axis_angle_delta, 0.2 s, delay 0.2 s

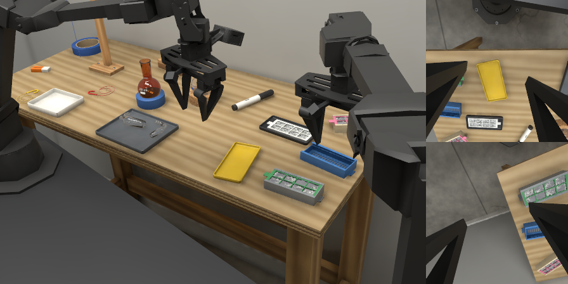R 361 -206 187, 4 -1 -100, -4 100 -1, 66. L 285 56 194, -2 -2 -100, 12 99 -2, 62. Camera -225 -530 639, 57 60 -56, 70 -71 -6

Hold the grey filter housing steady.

right position: 0.8 1.2 -2.3; rotation: 0.25 -0.22 0.94 21.1
left position: 2.7 -1.4 -2.8; rotation: -0.29 -0.28 -0.91 21.4; gripper: 5.2
